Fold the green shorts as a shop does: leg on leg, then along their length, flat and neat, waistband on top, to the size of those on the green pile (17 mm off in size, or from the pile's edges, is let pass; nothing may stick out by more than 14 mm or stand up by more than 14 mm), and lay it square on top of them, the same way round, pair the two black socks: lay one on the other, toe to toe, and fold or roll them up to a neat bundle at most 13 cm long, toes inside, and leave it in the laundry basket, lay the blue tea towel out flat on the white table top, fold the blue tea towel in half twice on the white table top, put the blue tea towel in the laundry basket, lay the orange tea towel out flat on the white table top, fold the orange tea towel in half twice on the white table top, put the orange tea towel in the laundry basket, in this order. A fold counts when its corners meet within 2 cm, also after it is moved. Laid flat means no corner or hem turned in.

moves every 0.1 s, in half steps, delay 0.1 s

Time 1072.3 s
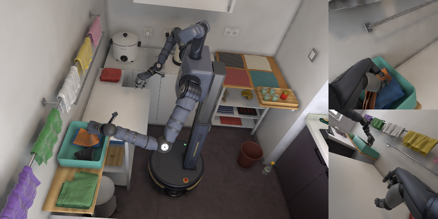C547 R475810597460585466435447445035t515512624i515581625m506544574r490540566l479539560e543739685 L414798482484591539593527474000t515462625i517446626m506455563r490457556l478458551e519781446

L486470498502504515500
L484472498502504515500
L482472497503504513500
L480472497503504513500
L480472497502504515500
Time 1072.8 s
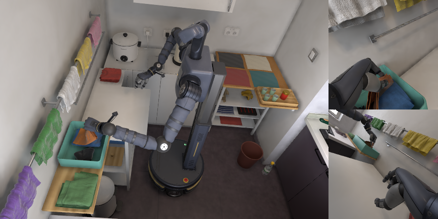C547 R475810597460585466435447445035t515512624i515581625m506544574r490540566l479539560e543739685 L409790481474588540587539471000t515462625i517446626m506455563r490457556l478458551e518780446

L481474495502504515500
L481474495503504513500
L479472494503504513500
L479474492502504515500
L479474492502504515500
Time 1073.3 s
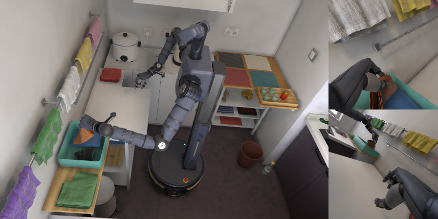C547 R475810597460585466435447445035t515512624i515581625m506544574r490540566l479539560e543739685 L403783480464583543580551469000t515462625i517446626m506455563r490457556l478458551e514779448

L482472491502502515500
L482470491502502515500
L482468489502504515500
L480468488503504513500
L481472486503504513500
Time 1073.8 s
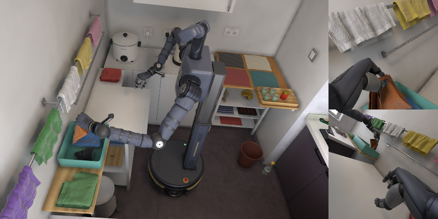C547 R475810597460585466435447445035t515512624i515581625m506544574r490540566l479539560e543739685 L398775478455576546571562467000t515462625i517447626m506455563r490457556l478458551e510778450

L481476486502502515500
L478482488504502516500
L477488487503502513500
L474496489501502511500
L474500491502500509500
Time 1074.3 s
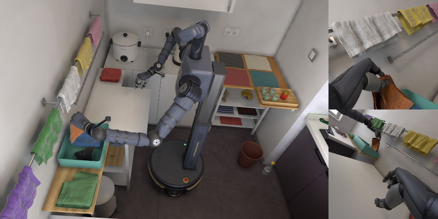C547 R475810597460585466435447445035t515512624i515581625m506544574r490540566l479539560e543739685 L392769474447569549562571467000t515462625i517447626m506455563r490457556l478458551e505776452

L477502494
L483502495501500502500
L490500497
L498502499
hold
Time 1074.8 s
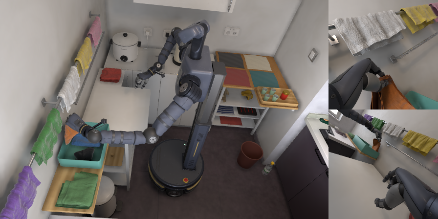C547 R475810597460585466435447445035t515512624i515581625m506544574r490540566l479539560e543739685 L386769473444566550558575468000t515462625i517447626m506455563r490457556l478458551e500774455

hold
hold
hold
hold
hold
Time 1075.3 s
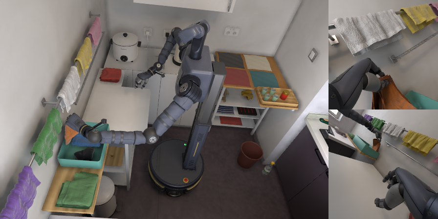C547 R475810597460585466435447445035t515512624i515581625m506544574r490540566l479539560e543739685 L386769473444566550558575468000t515462625i517447626m506455563r490457556l478458551e500774455

hold
hold
hold
hold
hold
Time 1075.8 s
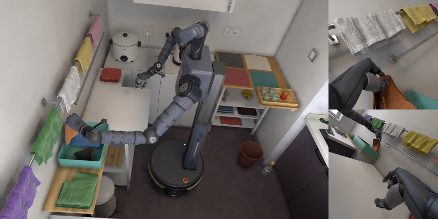C547 R475810597460585466435447445035t515512624i515581625m506544574r490540566l479539560e543739685 L386769473444566550558575468000t515462625i517447626m506455563r490457556l478458551e500774455

hold
hold
L500500500500498500500
L498500501500494500500
L497500503498488499500
L496502505498484499500
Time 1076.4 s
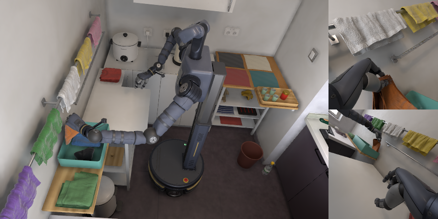C547 R475810597460585466435447445035t515512624i515581625m506544574r490540566l479539560e543739685 L386769473442566548559574469000t515462625i517447626m506455563r490457556l478458551e500775455

L496502505500482500500
L496504505500482500500
L496506505500484500500
L496508505500486500500
L497514503
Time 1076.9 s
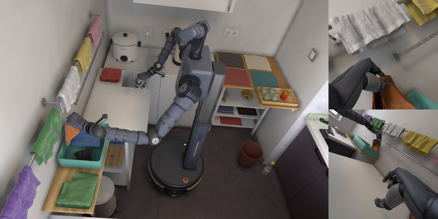C547 R475810597460585466435447445035t515512624i515581625m506544574r490540566l479539560e543739685 L385770474436566539564574479000t515462625i517447626m506455563r490457556l478458551e504779456

L498520501
L498526501501500498500
L497526503
L500522506499500496500
L504518509500500494500
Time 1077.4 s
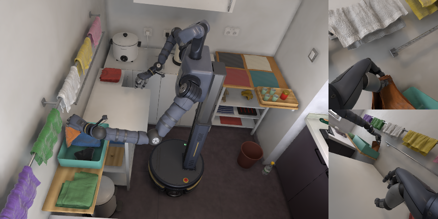C547 R475810597460585466435447445035t515512624i515581625m506544574r490540566l479539560e543739685 L384776474436567538565573480000t515462625i517447626m506455563r490457556l478458551e505780458

L511514513500500492500
L517510515500500492500
L517510513498500491500
L517512513499500489500
L518512511499500489500
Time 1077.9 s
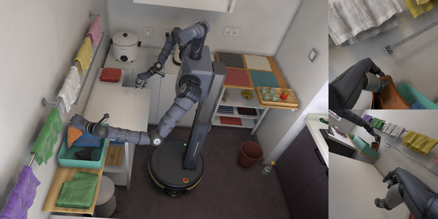C547 R475810597460585466435447445035t515512624i515581625m506544574r490540566l479539560e543739685 L387780478441572537571568480000t515462625i517447626m506455563r490457556l478458551e508782457

L519510507501500490500
L519512505501500490500
L519512505499500489500
L519512507499500489500
L519512507501502490500
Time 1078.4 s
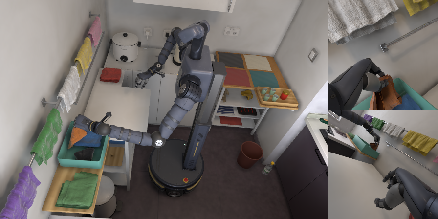C547 R475810597460585466435447445035t515512624i515581625m506544574r490540566l479539560e543739685 L392783480448577537576561480000t515462625i517447626m506455563r490457556l478458551e511783456

L517514505501502490500
L518514503499502489500
L518514503499502489500
L518516503501502490500
L516516502501502488500
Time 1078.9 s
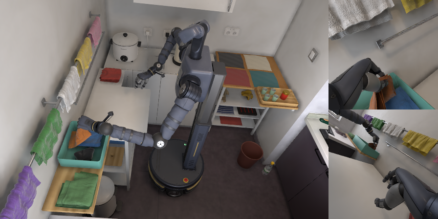C547 R475810597460585466435447445035t515512624i515581625m506544574r490540566l479539560e543739685 L398787481457582538582553479000t515462625i517447626m506455563r490457556l478458551e513783454

L516516500499502487500
L515516500499502487500
L515518500499500487500
L515518500499500487500
L514518502499502487500
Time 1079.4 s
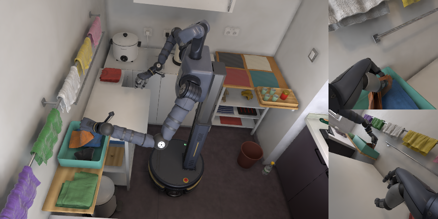C547 R475810597460585466435447445035t515512624i515581625m506544574r490540566l479539560e543739685 L402792482467586538587543478000t515462625i517447626m506455563r490457556l478458551e514783452

L512518501499502487500
L512518501499502487500
L511520499499500489500
L511520499499500489500
L512520501501500490500
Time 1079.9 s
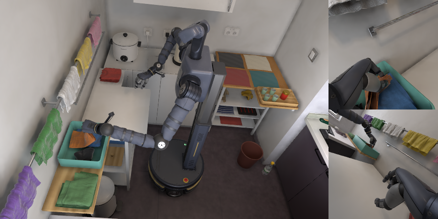C547 R475810597460585466435447445035t515512624i515581625m506544574r490540566l479539560e543739685 L406798482477590538591533477000t515462625i517447626m506455563r490457556l478458551e515782451

L510520501501500490500
L510522501499500489500
L508522500499500489500
L508522500501500490500
L506520500500500492500
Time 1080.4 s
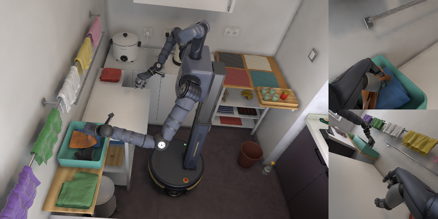C547 R475810597460585466435447445035t515512624i515581625m506544574r490540566l479539560e543739685 L409804482486592538594524477000t515462625i517447626m506455563r490457556l478458551e515782451

L504516501
L502510501499500498500
L502506501
L500502500501500498500
hold
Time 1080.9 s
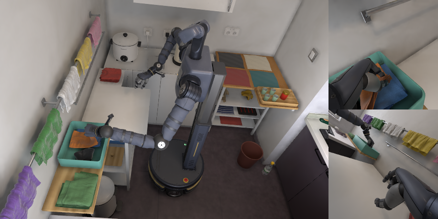C547 R475810597460585466435447445035t515512624i515581625m506544574r490540566l479539560e543739685 L410807482489592537595521477000t515462625i517447626m506455563r490457556l478458551e515783451

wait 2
L502500501
L504504499
L506506500499500498500
L506508500
L506508500501500498500
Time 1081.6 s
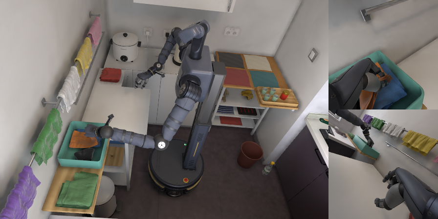C547 R475810597460585466435447445035t515512624i515581625m506544574r490540566l479539560e543739685 L410808482490592537595520477000t515462625i517447626m506455563r490457556l478458551e515783451

L508510500501500496500
L506508502
L504506501
hold
hold
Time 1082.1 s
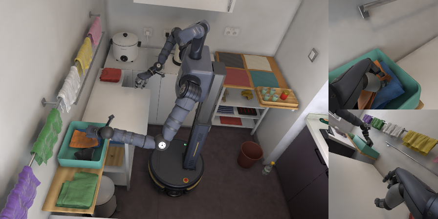C547 R475810597460585466435447445035t515512624i515581625m506544574r490540566l479539560e543739685 L412810482492592538596518477000t515462625i517447626m506455563r490457556l478458551e516783451

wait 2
L502500501t503473488
Lt502481492i503520491m500500502r500501502l500501501
L502500499t501497497i500501498m500500506r500501504l501502505
L502500499499500498500t500509499i498489499m500503509r500502508
Lt500511500i497488499m500501508r500501505
L502498501t500511501i498488499m500501504l500500502
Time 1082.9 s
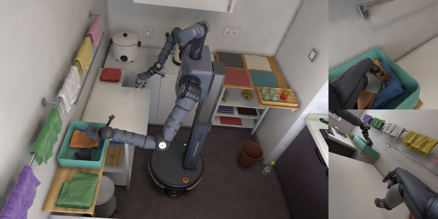C547 R475810597460585466435447445035t515512624i515581625m506544574r490540566l479539560e543739685 L412810482492592537596517477000t515463623i517444625m506456569r490459560l479460555e517783451

Lt500504501i499495500m500500502r500500502l500500502
L502500499i500499500m500500502
Li500501501r500500502l500500502
L500500500r500500502
hold
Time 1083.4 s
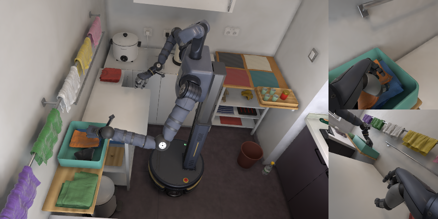C547 R475810597460585466435447445035t515512624i515581625m506544574r490540566l479539560e543739685 L413810482493593537596517477012t515472625i515433625m506457574r490460564l478460558e517783451

Ll501501501
hold
L504496501501500498500
L508492500
L512488501501500496500
L513484499
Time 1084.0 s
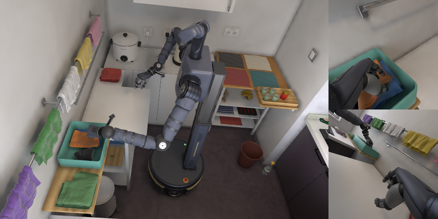C547 R475810597460585466435447445035t515512624i515581625m506544574r490540566l479539560e543739685 L414809482494593537596516477012t515472625i515434626m506457574r490460566l479461559e517783450

L511478499501500498500
L509474496
L507474496
L504474495499500502500
L500472494501500504500
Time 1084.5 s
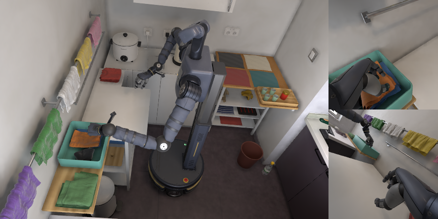C547 R475810597460585466435447445035t515512624i515581625m506544574r490540566l479539560e543739685 L416803482495592538596515477012t515472625i515434626m506457574r490460566l479461559e518782448

L496474491500500506500
L496476491500500506500
L494478490500500506500
L491480489502500509500
L489482489501500511500
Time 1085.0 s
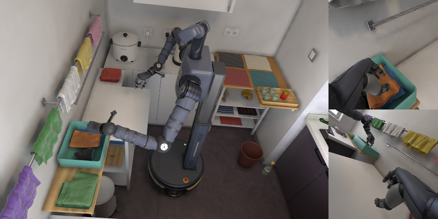C547 R475810597460585466435447445035t515512624i515581625m506544574r490540566l479539560e543739685 L415796479490592538595520477012t515472625i515434626m506457574r490460566l479461559e518781446

L485486488499500510500
L482488489499500510500
L484490491502500509500
L489494495
L495498496499500502500
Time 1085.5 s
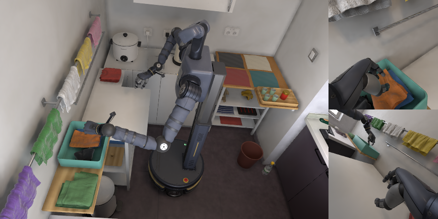C547 R475810597460585466435447445035t515512624i515581625m506544574r490540566l479539560e543739685 L411793476482590539593529477012t515472625i515434626m506457574r490460566l479461559e517780446

L498500499499500502500
hold
hold
L502494494t500503500i500497500
L501486488500502500500t500512500i500489500
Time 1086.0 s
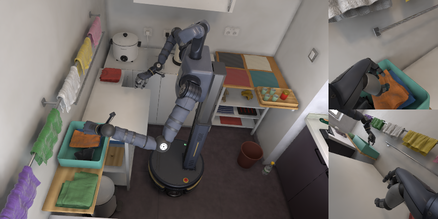C547 R475810597460585466435447445035t515512624i515581625m506544574r490540566l479539560e543739685 L410793476481590538593529477012t515472625i515434626m506457574r490460566l479461559e517780446

L500478477499504502500t500518500i500482500
L500476471499506502500
L501476465500508500500
L499476465500508500500
L500478463499508502500
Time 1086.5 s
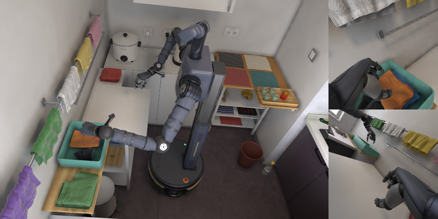C547 R475810597460585466435447445035t515512624i515581625m506544574r490540566l479539560e543739685 L410787469482590539591530472039t515490625i515416626m506457575r490460566l479461559e516777443

L500482461501510502500
L503486459501512502500
L501486459499512502500
L501488459499512502500
L502490461500510500500
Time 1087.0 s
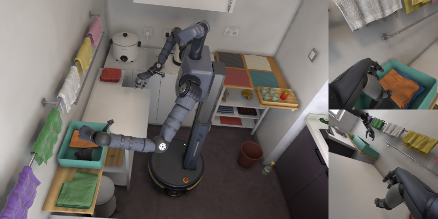C547 R475810597460585466435447445035t515512624i515581625m506544574r490540566l479539560e543739685 L411783459484590541588532464039t515490625i515416626m506457575r490460566l479461559e513772440

L503494468500508500500
L500496477500506500500
L501498488
L501500496
hold
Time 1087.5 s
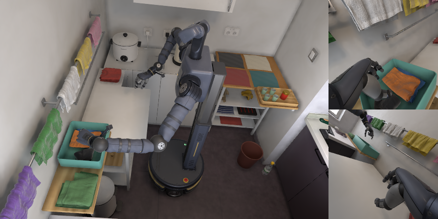C547 R475810597460585466435447445035t515512624i515581625m506544574r490540566l479539560e543739685 L411781452486590542585532459039t515490625i515416626m506457575r490460566l479461559e510768438

hold
L514494502497500503500t500504500i500496500
L529488502492500506500t500513500i500488500
L548480501487500509500t500519499i500482499
L562474501484500512500t500517498i500485498
L571476505484500514500i500491498
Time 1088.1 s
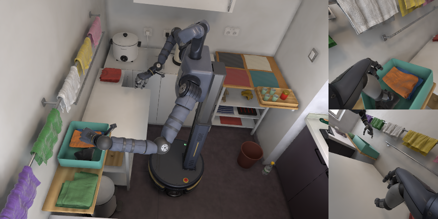C547 R475810597460585466435447445035t515512624i515581625m506544574r490540566l479539560e543739685 L417779452483591537584533457058t515503625i515403626m506457575r490460566l479461559e517769435

L573478508483500516500
L572484510483500516500
L570490511484500514500
L570496511489498509500
L569500513496494505500e567526512
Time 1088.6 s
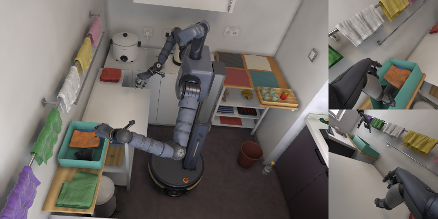C547 R475810597460585466435447445035t515512624i515581625m506544574r490540566l479539560e543739685 L435774454469593522579537452072t515512623i515394624m506457575r490460566l479461559e539773430

L570502517499492502500e565530520
L568504523501492502500
L567506527501492502500
L567508529502492501500
L564510532502492501500
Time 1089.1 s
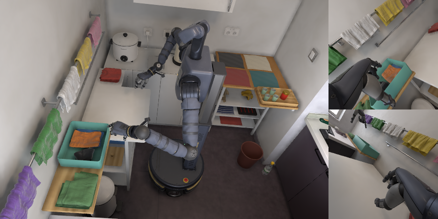C547 R475810597460585466435447445035t515512624i515581625m506544574r490540566l479539560e543739685 L453775459464592518581540457072t515512623i515394624m506457575r490460566l479461559e557780436

L559512533501492502500
L546512527501494502500
L534510520
L518508511
hold
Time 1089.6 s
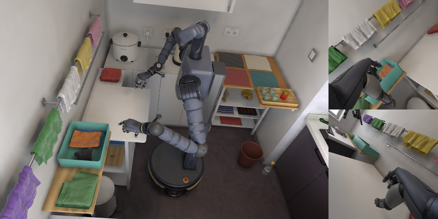C547 R475810597460585466435447445035t515512624i515581625m506544574r490540566l479539560e543739685 L467777466461591517583542463072t515512623i515394624m506457575r490460566l479461559e572785445

hold
hold
L500498500500498500500
hold
L500500500500500500500
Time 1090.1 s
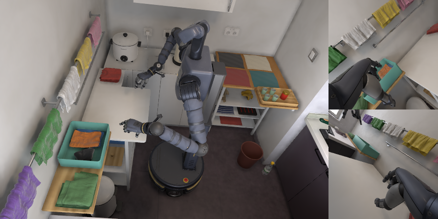C547 R475810597460585466435447445035t515512624i515581625m506544574r490540566l479539560e543739685 L468778467461591517583542463072t515512623i515394624m506457575r490460566l479461559e573785446

hold
hold
hold
hold
hold
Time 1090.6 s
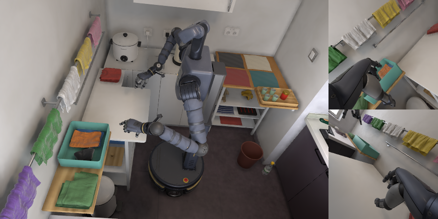C547 R475810597460585466435447445035t515512624i515581625m506544574r490540566l479539560e543739685 L468778467461591517583542463072t515512623i515394624m506457575r490460566l479461559e573785446

hold
hold
hold
hold
hold
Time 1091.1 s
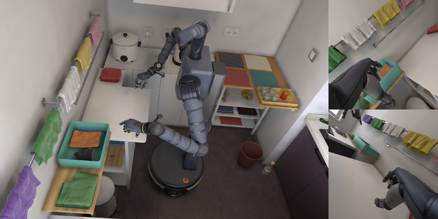C547 R475810597460585466435447445035t515512624i515581625m506544574r490540566l479539560e543739685 L468778467461591517583542463072t515512623i515394624m506457575r490460566l479461559e573785446

done
